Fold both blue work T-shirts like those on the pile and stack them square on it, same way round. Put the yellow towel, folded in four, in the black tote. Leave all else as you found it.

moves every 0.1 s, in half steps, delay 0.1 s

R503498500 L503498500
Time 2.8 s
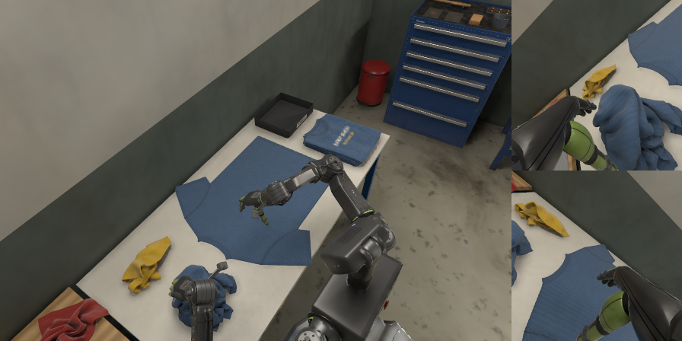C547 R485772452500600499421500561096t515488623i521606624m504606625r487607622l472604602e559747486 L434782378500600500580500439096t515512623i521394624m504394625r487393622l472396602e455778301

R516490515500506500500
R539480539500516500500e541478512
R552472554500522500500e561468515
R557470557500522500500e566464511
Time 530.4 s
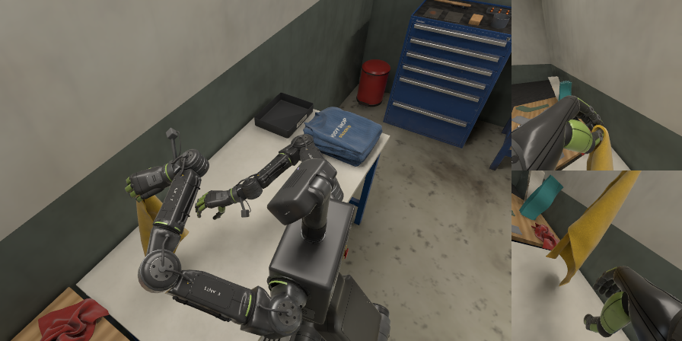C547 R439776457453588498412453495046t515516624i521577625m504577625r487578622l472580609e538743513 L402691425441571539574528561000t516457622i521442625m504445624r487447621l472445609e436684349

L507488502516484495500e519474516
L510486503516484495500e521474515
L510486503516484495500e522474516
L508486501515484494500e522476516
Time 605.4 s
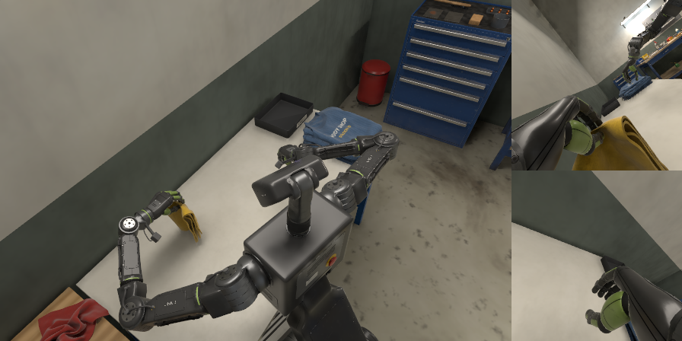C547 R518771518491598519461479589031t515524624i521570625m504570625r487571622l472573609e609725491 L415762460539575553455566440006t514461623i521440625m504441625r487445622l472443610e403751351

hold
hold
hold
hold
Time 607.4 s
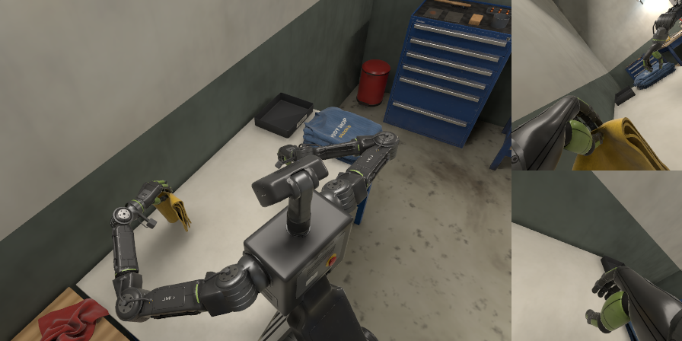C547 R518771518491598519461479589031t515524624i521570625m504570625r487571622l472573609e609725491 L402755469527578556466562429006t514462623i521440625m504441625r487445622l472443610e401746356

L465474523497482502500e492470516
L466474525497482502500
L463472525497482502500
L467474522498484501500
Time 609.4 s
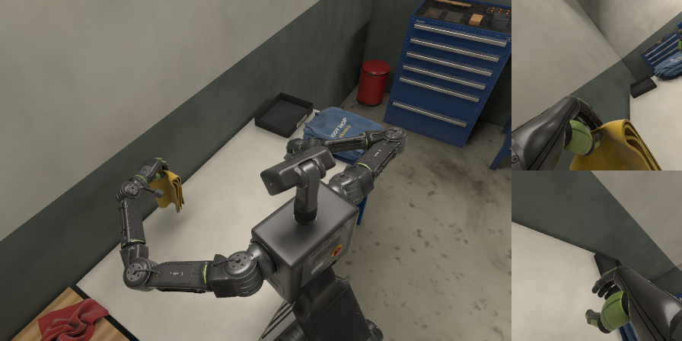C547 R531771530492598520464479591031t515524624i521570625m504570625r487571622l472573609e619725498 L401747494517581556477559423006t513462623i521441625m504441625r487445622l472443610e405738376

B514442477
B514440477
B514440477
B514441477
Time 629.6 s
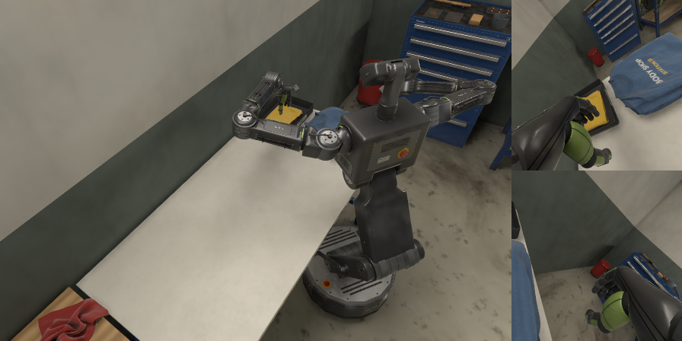C547 R655771628499598521497479598031t515524624i521570625m504570625r487571622l472573609e729725568 L522756597497600492455492411062t515492624i521415626m504414625r488414621l473412609e479709511

B481488500
B468480500
B458474500
B453470500
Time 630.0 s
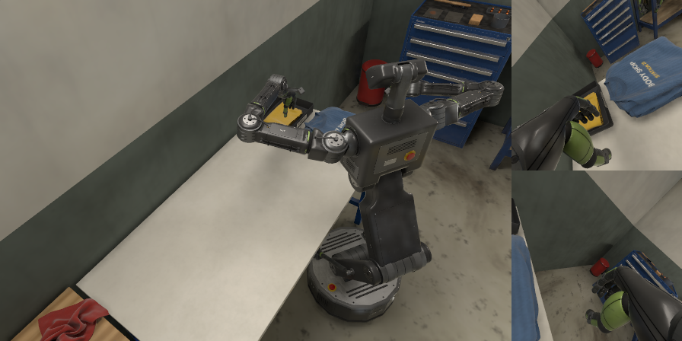C547 R663771621500598521497479598031t515524624i521570625m504570625r487571622l472573609e736724562 L530756591497600492455492411062t515492624i521415626m504414625r488414621l473412609e486709506

B453470500
B458474500
B468481500
B481488500
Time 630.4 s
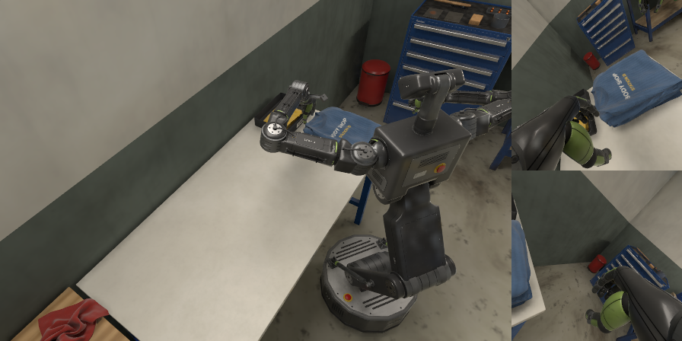C547 R684771606499598521498479598031t515524624i521570625m504570625r487571622l472573609e754725548 L551755576496600493455492411062t515492624i521415626m504414625r488414621l473412609e505709492

hold
hold
hold
L502498499
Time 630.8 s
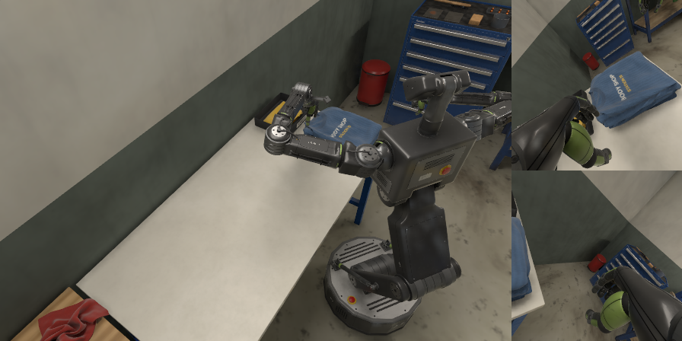C547 R684771605499598521497479598031t515524624i521570625m504570625r487571622l472573609e758725546 L551756574497600492455492411062t515492624i521415626m504414625r488414621l473412609e509709489

hold
hold
hold
hold
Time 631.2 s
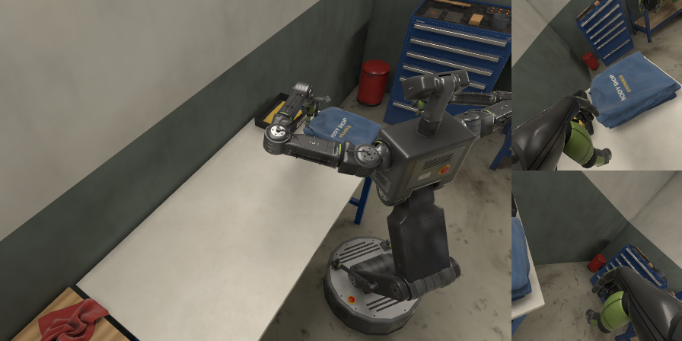C547 R685771605499598521498479598031t515524624i521570625m504570625r487571622l472573609e759724545 L552756574496600493455492411062t515492624i521415626m504414625r488414621l473412609e509709489

hold
hold
hold
hold
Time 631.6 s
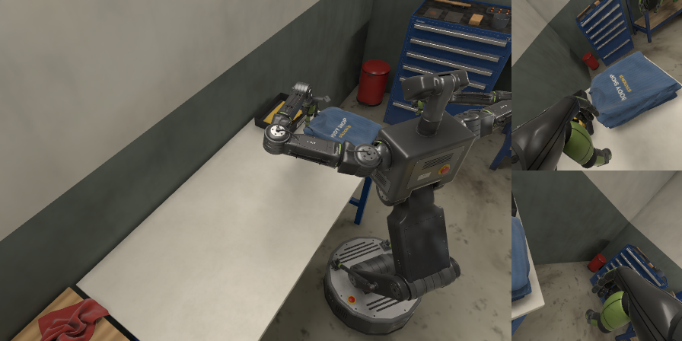C547 R685771605499598521497479598031t515524624i521570625m504570625r487571622l472573609e759725545 L552756574497600492455492411062t515492624i521415626m504414625r488414621l473412609e509709489

hold
hold
hold
hold
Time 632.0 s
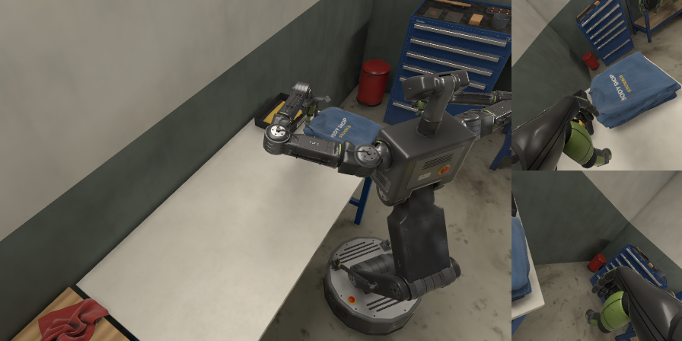C547 R685771605499598521498479598031t515524624i521570625m504570625r487571622l472573609e759725545 L552756574496600492455492411062t515492624i521415626m504414625r488414621l473412609e509709489

hold
hold
hold
hold
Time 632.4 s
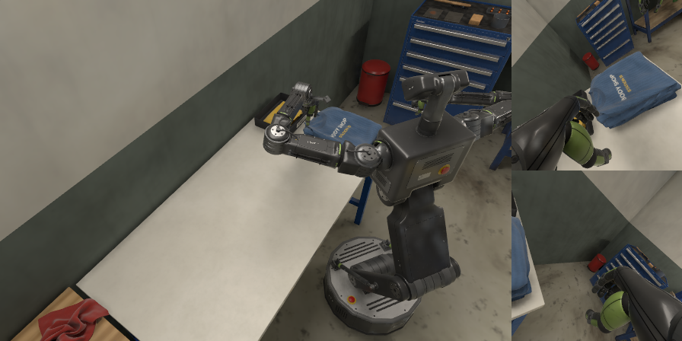C547 R685771605499598521498479598031t515524624i521570625m504570625r487571622l472573609e759725545 L552756574496600492455492411062t515492624i521415626m504414625r488414621l473412609e509709489

hold
hold
hold
hold
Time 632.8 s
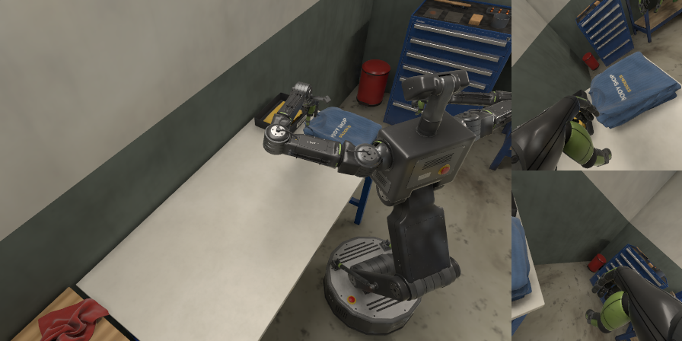C547 R685771605499598521497479598031t515524624i521570625m504570625r487571622l472573609e759725545 L552756574496600492455492411062t515492624i521415626m504414625r488414621l473412609e509709489

done
